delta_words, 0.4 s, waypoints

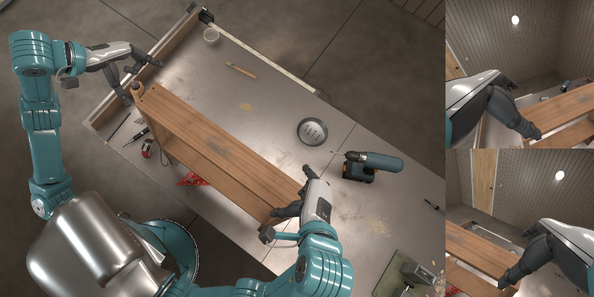R 147 681 120, -28 90 32, 60 -10 80, 71, tips 15 -12 123, 15 104 124, 7 44 74. L -171 672 362, 50 82 -27, -59 9 -80, 70, tips 15 12 123, 16 -103 125, 6 -43 74. Camera 1331, 1 96 29, 100 -1 0

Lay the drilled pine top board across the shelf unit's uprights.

done
